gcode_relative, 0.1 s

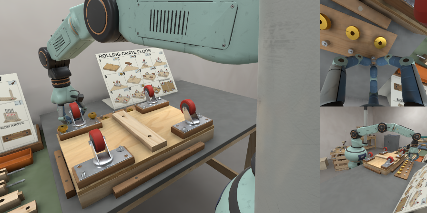R 648 212 38, 0 0 -100, 9 100 0, 15, tips 0 -15 132, 13 8 132, -13 8 133. Base. Camera -81 286 352, 76 -53 -39, -59 -81 -5

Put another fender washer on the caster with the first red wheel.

G91 G1 X-4.4 Y0.7 Z18.8 A0.0 B0.2 C-0.3 S0.0
